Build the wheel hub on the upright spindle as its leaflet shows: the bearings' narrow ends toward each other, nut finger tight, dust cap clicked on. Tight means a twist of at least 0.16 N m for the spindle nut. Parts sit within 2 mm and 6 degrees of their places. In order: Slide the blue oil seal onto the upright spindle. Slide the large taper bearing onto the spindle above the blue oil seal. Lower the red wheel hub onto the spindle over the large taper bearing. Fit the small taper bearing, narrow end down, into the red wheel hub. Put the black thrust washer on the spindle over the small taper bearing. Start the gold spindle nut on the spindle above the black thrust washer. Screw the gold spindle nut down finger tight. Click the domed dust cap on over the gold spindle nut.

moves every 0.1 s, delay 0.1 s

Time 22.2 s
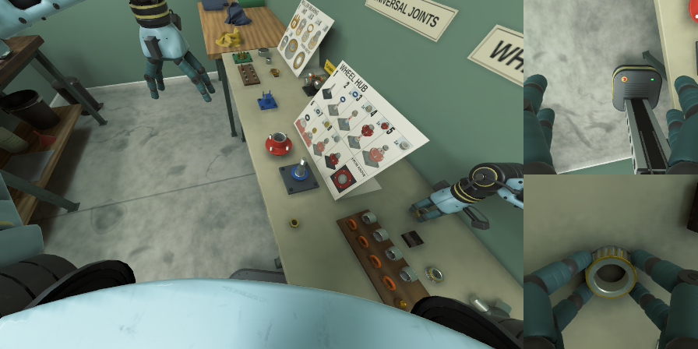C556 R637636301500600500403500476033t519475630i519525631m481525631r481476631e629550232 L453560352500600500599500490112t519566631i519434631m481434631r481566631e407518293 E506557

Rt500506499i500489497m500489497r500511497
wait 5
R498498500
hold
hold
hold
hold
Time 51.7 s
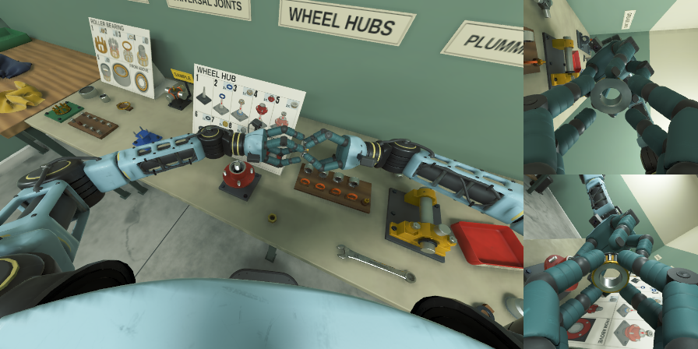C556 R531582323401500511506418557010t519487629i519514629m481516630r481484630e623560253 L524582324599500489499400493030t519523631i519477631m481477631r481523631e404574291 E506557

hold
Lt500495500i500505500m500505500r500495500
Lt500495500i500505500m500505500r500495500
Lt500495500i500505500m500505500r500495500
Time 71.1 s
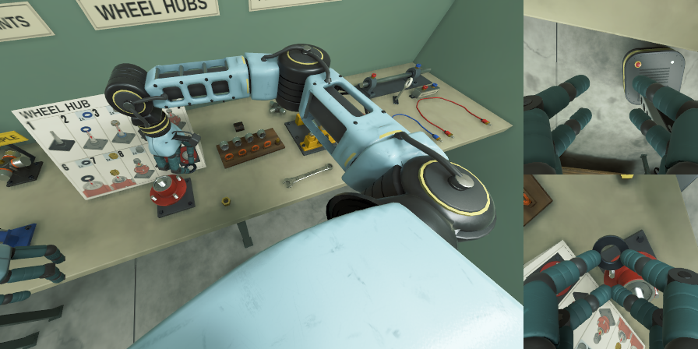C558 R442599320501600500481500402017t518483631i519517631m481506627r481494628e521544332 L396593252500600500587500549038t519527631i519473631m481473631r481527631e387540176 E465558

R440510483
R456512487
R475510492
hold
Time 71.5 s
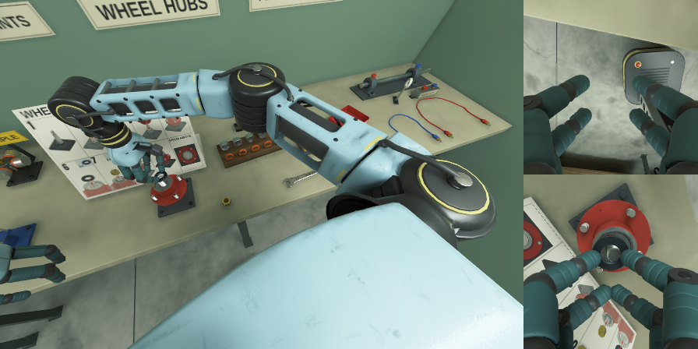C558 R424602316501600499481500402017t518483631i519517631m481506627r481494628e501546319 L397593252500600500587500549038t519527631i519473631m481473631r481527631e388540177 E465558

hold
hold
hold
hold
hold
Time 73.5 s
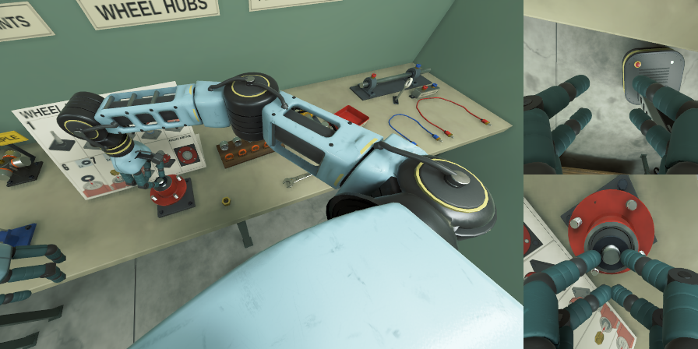C558 R422608315500600500481500402017t518484631i519517631m481506627r481494628e499549316 L397593252500600500587500549038t519527631i519473631m481473631r481527631e387540177 E465558

hold
hold
hold
R502501500
Rt500508497i500487495m500498499r500501499 L501499500
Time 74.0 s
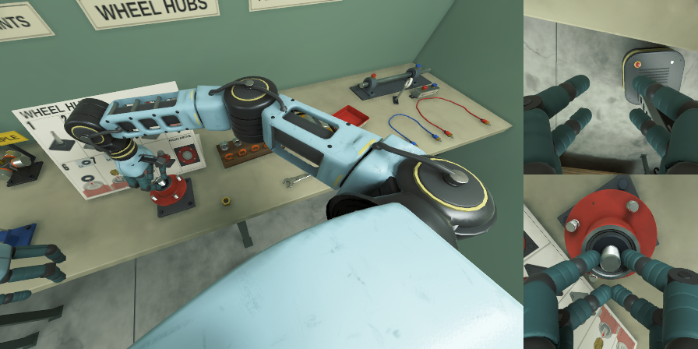C558 R422611315500600500481500402017t518483631i519517631m481506627r481494628e499550316 L397593253500600500587500549038t519527631i519473631m481473631r481527631e387540177 E465558

Rt500502499i500496498m500506502r500493502
Rt500498500i500502500m500512503r500488503
Rt500497500i500503500m500512503r500489503
Ri500503501r500492502
R502498500t500497501 L503499501
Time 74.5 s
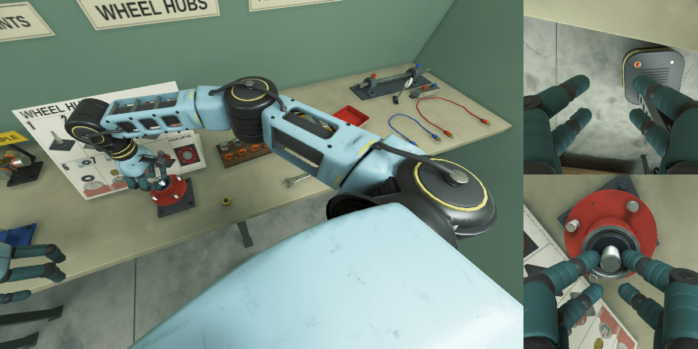C558 R422611315500600500481500402018t518482630i519517630m481517630r481484630e499550316 L397593253500600500587500549038t519527631i519473631m481473631r481527631e387540177 E465558

R502489500i500503501 L511500507500496500500
R504477500t500491501i500510501m500507501r500493501 L522501516500490500500
R516464504t500487500i500515500m500513500r500487500 L537502529500481501500
R532458509i500512500m500512500r500488500 L549503540500472501500
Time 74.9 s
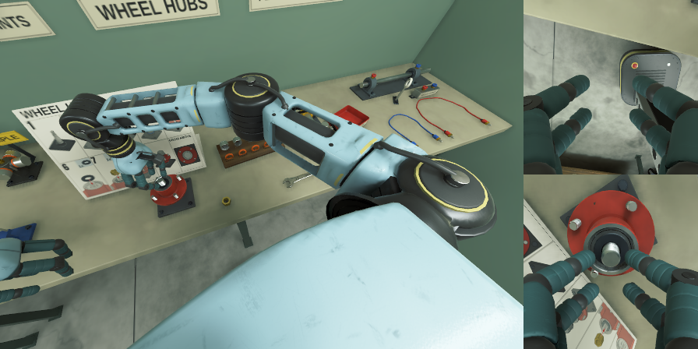C558 R423607315500600500481500402030t518476632i519523631m481522631r481478631e499549317 L400593255500600500584500555038t519527631i519473631m481473631r481527631e387538179 E465558

R552464516 L559504548500462500500
R568475521i500502500 L565505552500454500500
R578486523 L567505554501448499500
R581492523 L568505553501444500500
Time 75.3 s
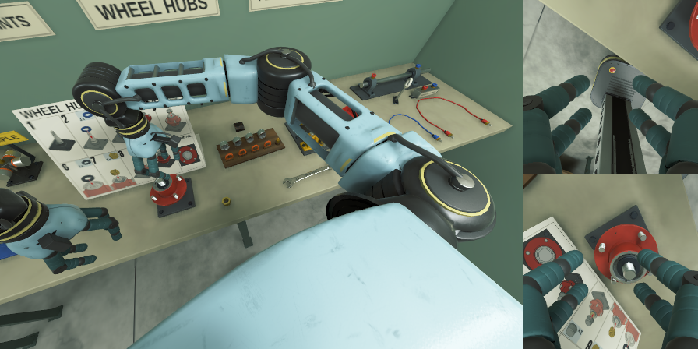C558 R438596320499600501481501402048t518467631i519532631m481532631r481469631e512544327 L418595270499600499554501584038t519527631i519473631m481473631r481527631e385527200 E465558

R582495522 L568505553502440500500
R582497522 L568505552502438500500
R583498523 L568505553502437499500e544486576
R583498523 L567506553501437499500
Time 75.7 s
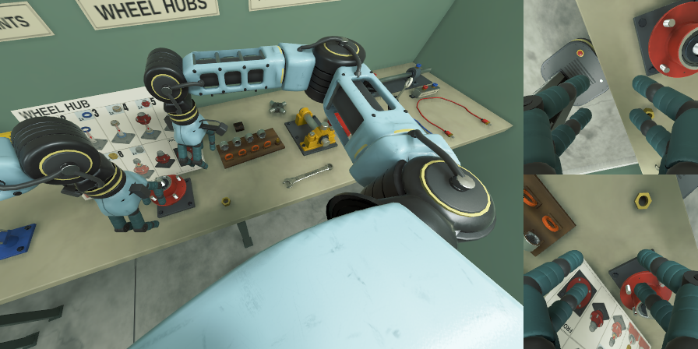C558 R463595327499600501481500402048t518467631i519532631m481532631r481468631e537543336 L439596287499600499492501600038t519527631i519473631m481473631r481527631e392520227 E465558

R582498523 L566511553501438499500
R582497523 L564518551501440500500
R581497523 L558532546502443500500
R581497523 L550546539502447500500
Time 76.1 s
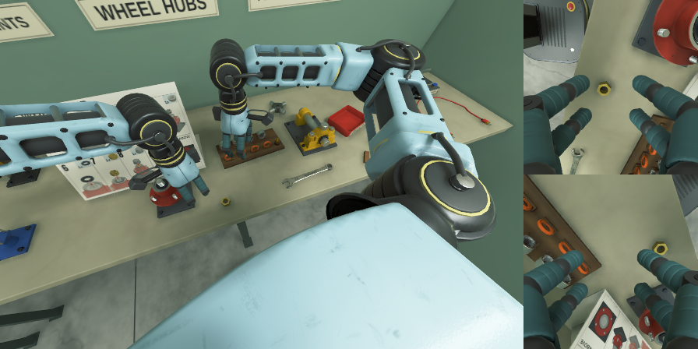C558 R489594335499600500481500402048t518467631i519532631m481532631r481468631e563544335 L459601304499600498431501572038t519527631i519473631m481473631r481527631e409518249 E465558

R581498522 L536560528502453500500
R580498522 L522567518502460500500
R578497521 L511561509502471500500
R573497520 L504548503502481499500
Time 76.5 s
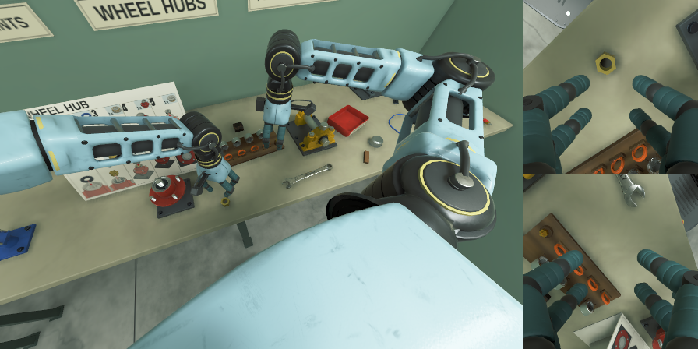C558 R515594342499600500481500402048t518467631i519532631m481532631r481468631e586545324 L471620313499600498404500529038t519527631i519473631m481473631r481527631e424527262 E465558

R561498516 L501529500
R547498512 L499515499
R529499507 L499505499501498500500
R515499503
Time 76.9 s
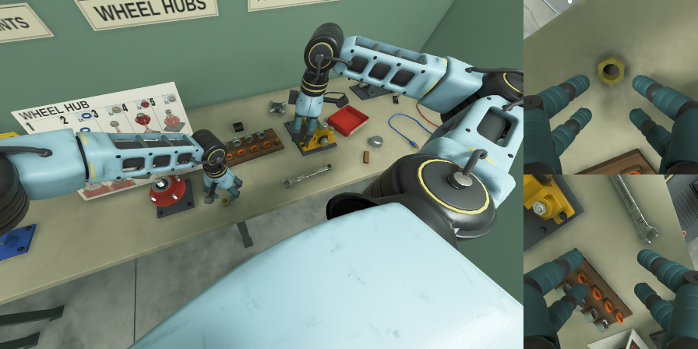C558 R534593348499600500481500402048t518467631i519532631m481532631r481468631e600546312 L471630314500600500401500517038t519527631i519473631m481473631r481527631e427534266 E465558

hold
hold
hold
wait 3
R498499498 L498500498
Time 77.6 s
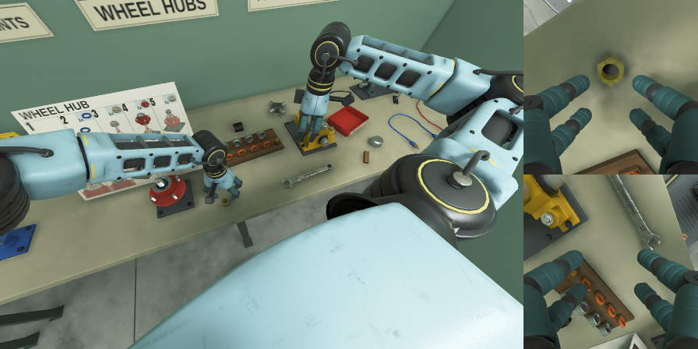C558 R536593349500600500481500402048t518467631i519532631m481532631r481468631e602546310 L471630314500600500401500516038t519527631i519473631m481473631r481527631e427534266 E465558

R498499497
hold
hold
hold
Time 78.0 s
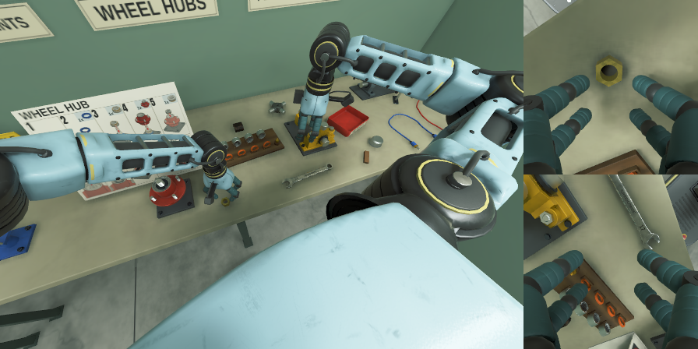C558 R536593348500600500481500402048t518467631i519532631m481532631r481468631e602546310 L471630314500600500401500516038t519527631i519473631m481473631r481527631e427534266 E465558

L501504497e498509501
L502510495500501500500e497513501
L501515495e496517501
L501516496e499517502
L500511498e499512501
